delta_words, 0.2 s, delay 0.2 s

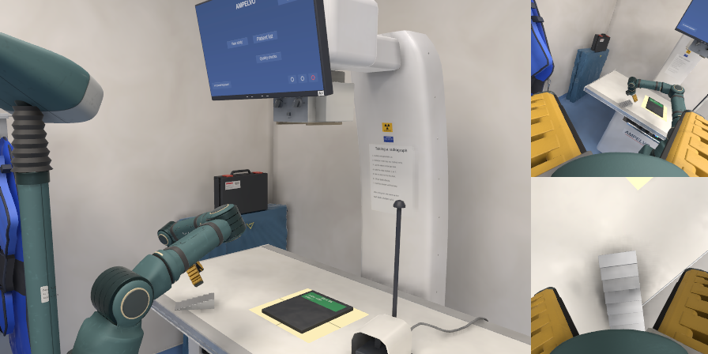R -234 582 1494, 50 86 7, 13 0 -99, 87. L -917 101 906, 50 7 87, 85 -24 -47, 87. Camera 689, 0 14 99, 100 0 0

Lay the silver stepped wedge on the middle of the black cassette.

R left 9 down 1 away 3 cw 1 open 1 L right 0 open 1
